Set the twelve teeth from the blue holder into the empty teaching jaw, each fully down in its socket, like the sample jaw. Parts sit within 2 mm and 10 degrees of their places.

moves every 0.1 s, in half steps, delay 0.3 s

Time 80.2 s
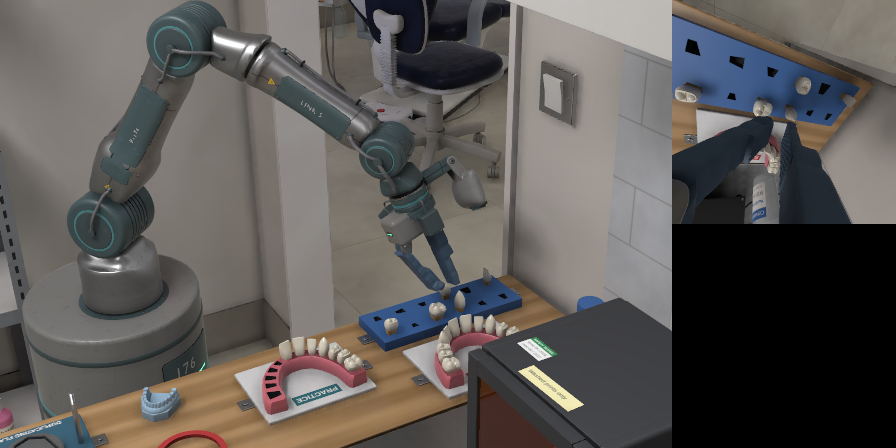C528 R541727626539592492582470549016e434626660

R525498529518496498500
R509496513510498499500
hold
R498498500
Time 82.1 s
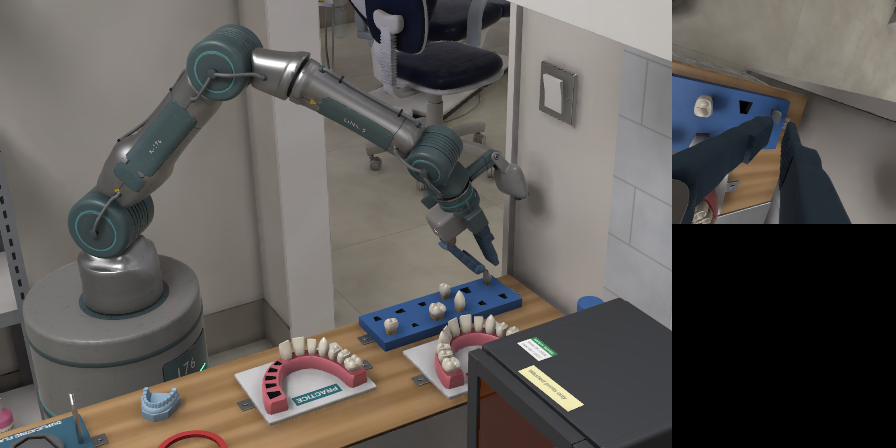C528 R558730645539590520580457541016e447635658

R500520502
R498516500
R496512498
R496508498
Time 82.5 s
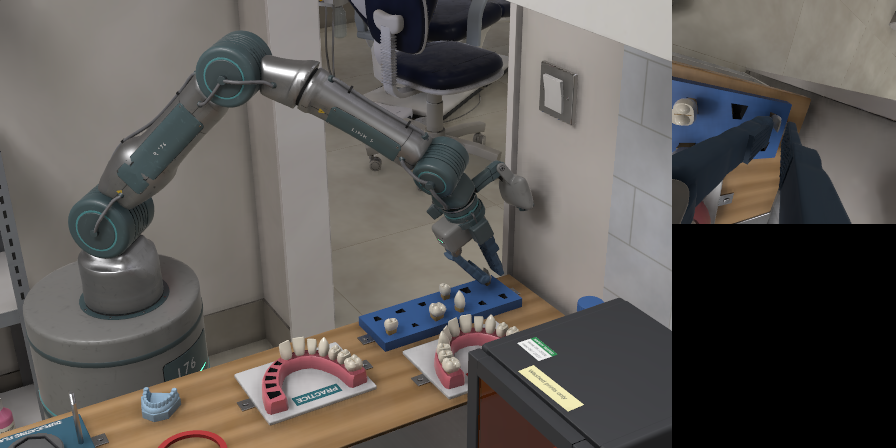C528 R560736646539590520580457541016e451638658

R496502498
hold
hold
R498498500500500498485
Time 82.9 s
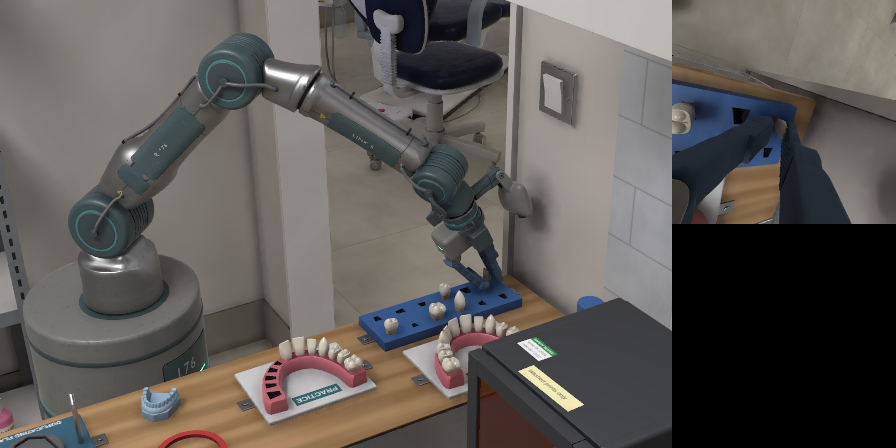C528 R560739646539590520580457541016e452639657

hold
R496496500500500500500
hold
hold
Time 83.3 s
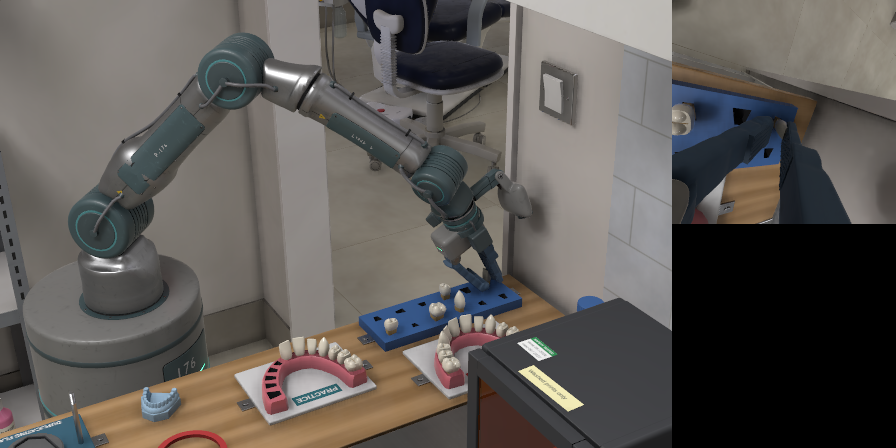C528 R560739646539590520580456541015e451639657

hold
R498488498
R498474498
R498444500
R496424500
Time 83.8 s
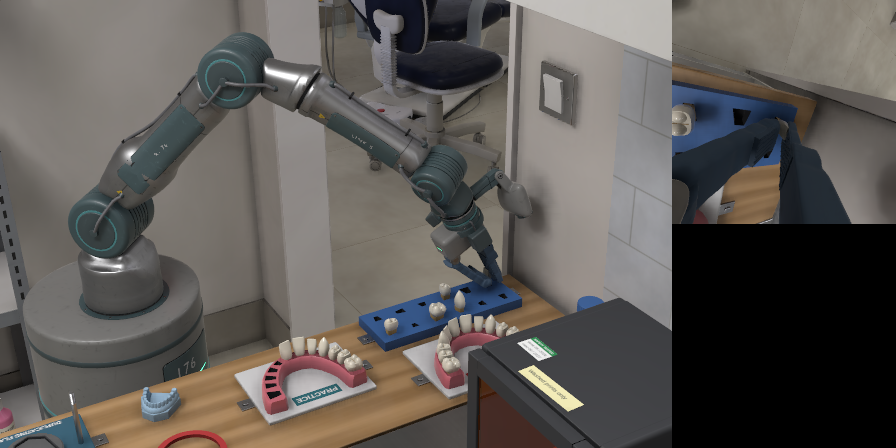C528 R560739646539590520580456541008e451639657

R492422497498502500500
R485436490494504501500
R465460476488512499500
R441484460482522500500
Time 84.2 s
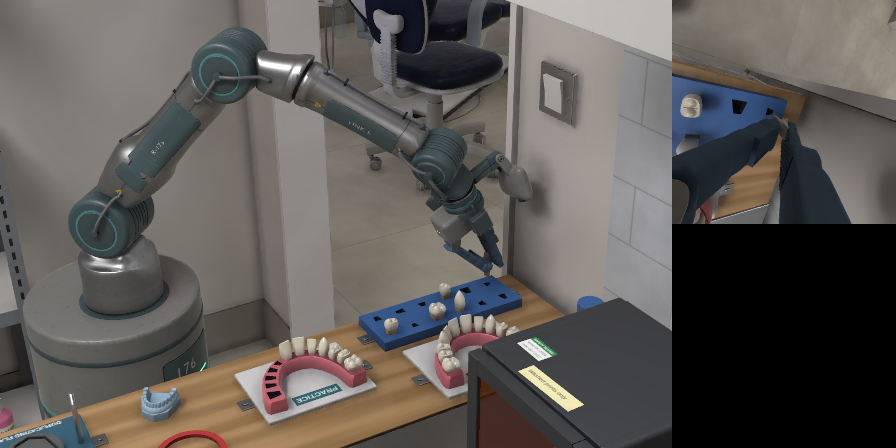C528 R560728646539590520580456541008e448636658

R415496441478530498500
R397498427478536500500
R387498422484538502500
R383498422490538503500
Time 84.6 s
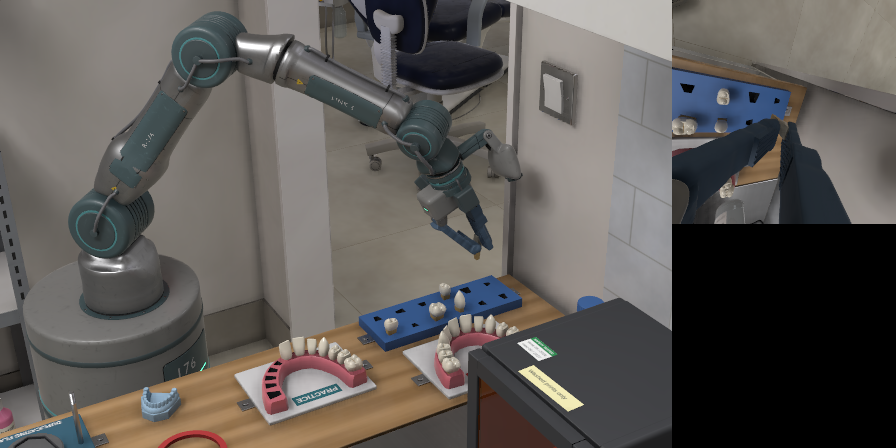C528 R553720641540591508584459537007e439629661

R383498424498536502500
R383498424502534502500
R381500423504534504500
R381500425506534503500
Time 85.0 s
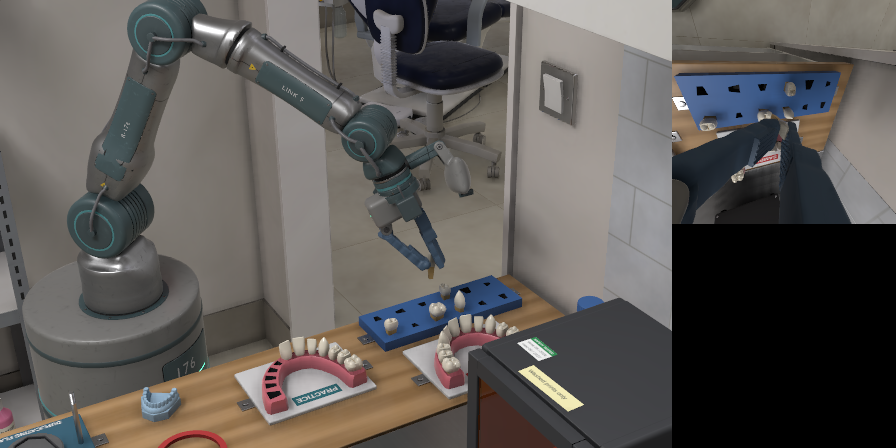C528 R530720625540591487591462517007e423620663

R383500424506534501500
R383500426506534499500
R383504426510534497500
R387508428511532493500
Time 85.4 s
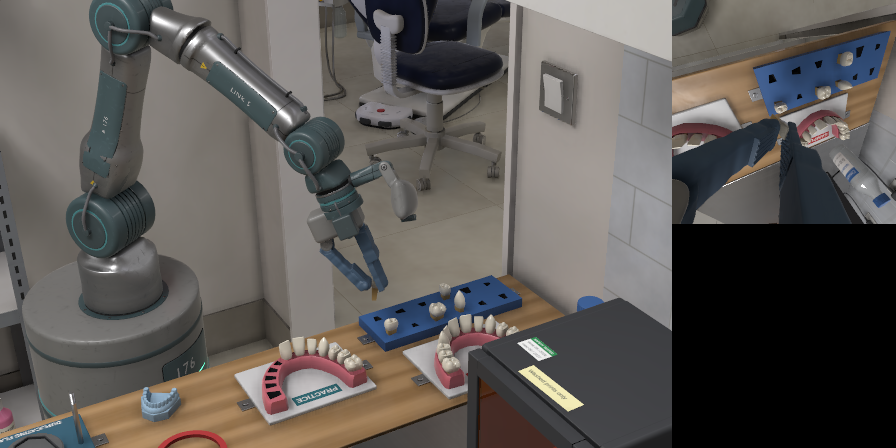C528 R505720609536592481592463493007e409615663

R400516434509528491500
R416522447507524489500
R442528464505516491500
R468530479501510494500
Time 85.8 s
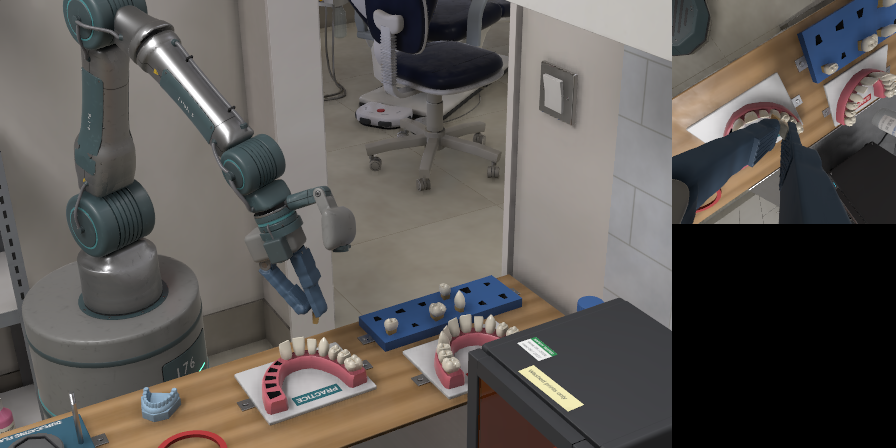C528 R481721593534592480586461468007e399613663

R487528493
R494520499
R498510502
R498504502
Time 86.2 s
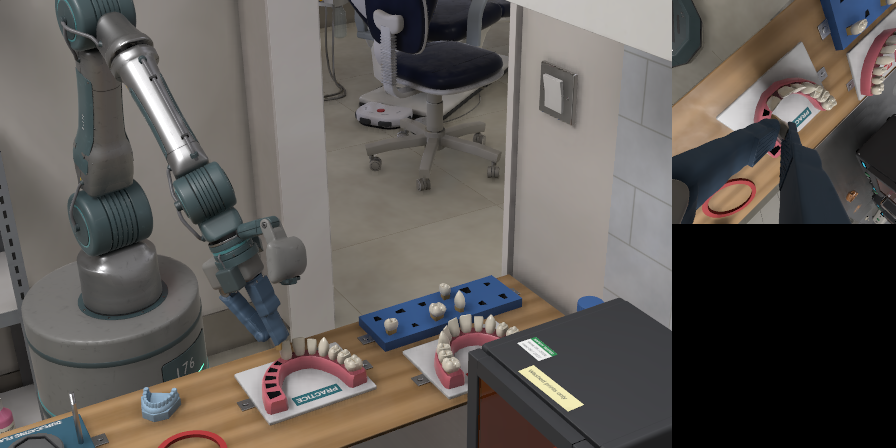C528 R468727584538590479579456456007e397614661

hold
R500498502
hold
hold
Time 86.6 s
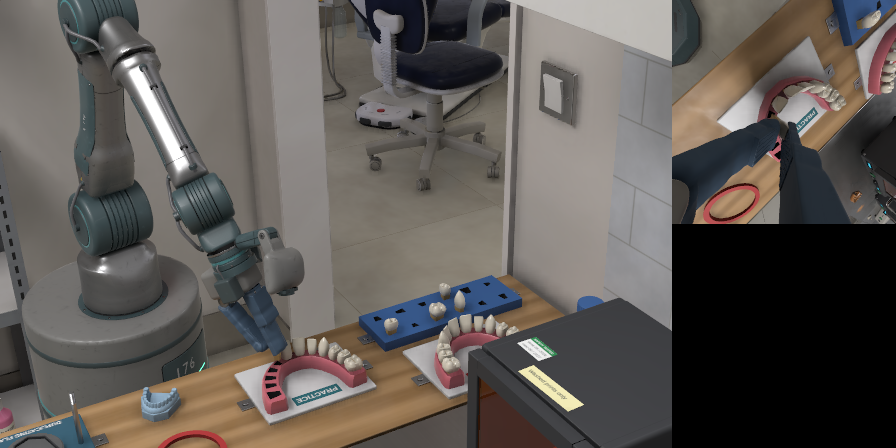C528 R467730584538590478578456456007e398614659

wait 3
R498498504
hold
R500496504
hold
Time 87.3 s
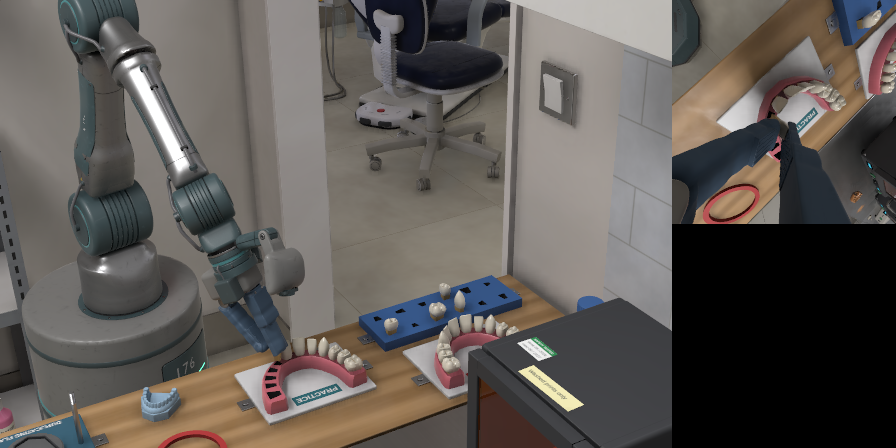C528 R467730584538590478578456456007e398614659

hold
R498500502
R498502500
R498506500
R498510502
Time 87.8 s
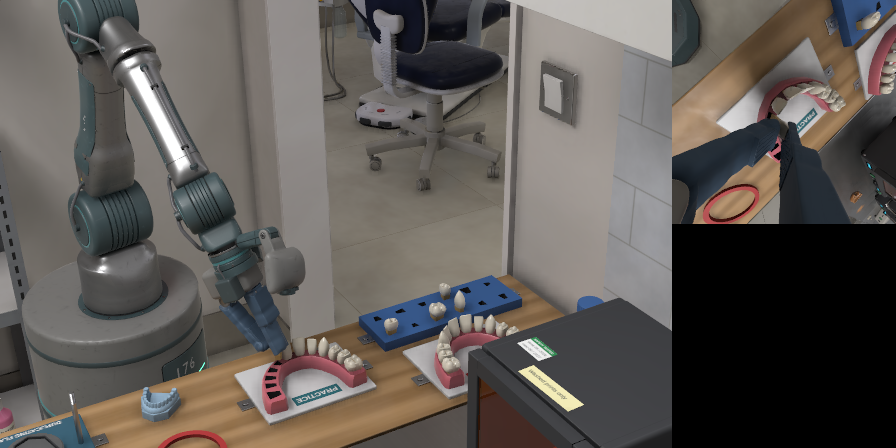C528 R467730584538590478578456456007e398614659

R498514502
R498516502
R498516502
R498514502
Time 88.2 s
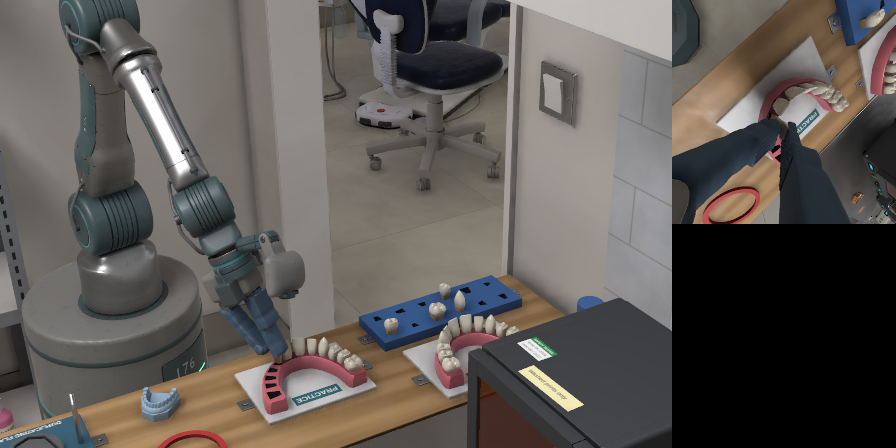C528 R467732584538590478578456456007e399614658

R500512502
R500508502
R500504504
R500502502
